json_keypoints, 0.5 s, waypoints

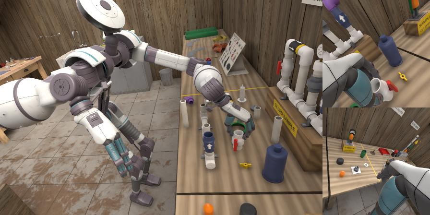R 440 -569 337, 1 1 -100, 85 -52 1, 119, tips 21 -14 152, 30 130 154, 6 130 155. L 787 -150 121, 0 0 -100, -100 -1 0, 35, tips 21 -30 153, 35 -85 155, 9 -85 154. Base. Camera 802 -898 757, -39 76 -52, 92 35 -18
{"right": {"points": [438.8, -569.8, 457.5, 380.7, -532.8, 337.1, 499.3, -605.3, 337.8], "thumb": [21.3, -13.6, 151.9], "index": [29.9, 129.6, 153.6], "middle": [5.8, 130.3, 154.5]}, "left": {"points": [787.1, -149.9, 240.7, 759.3, -150.2, 120.8, 814.0, -149.9, 120.6], "thumb": [20.9, -30.0, 153.1], "index": [34.6, -85.3, 154.6], "middle": [9.2, -84.9, 154.2]}, "base": [0.0, 0.0, 0.000]}

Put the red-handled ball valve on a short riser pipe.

{"right": {"points": [437.8, -569.2, 457.7, 379.8, -532.3, 337.3, 498.3, -604.8, 338.1], "thumb": [21.2, -13.5, 151.9], "index": [30.0, 129.5, 153.6], "middle": [5.7, 130.2, 154.5]}, "left": {"points": [722.1, -76.6, 313.2, 704.1, -69.0, 193.1, 741.3, -83.5, 193.2], "thumb": [23.2, -46.3, 149.0], "index": [33.1, -76.0, 152.5], "middle": [8.2, -78.4, 151.5]}, "base": [-0.2, -0.2, 0.000]}
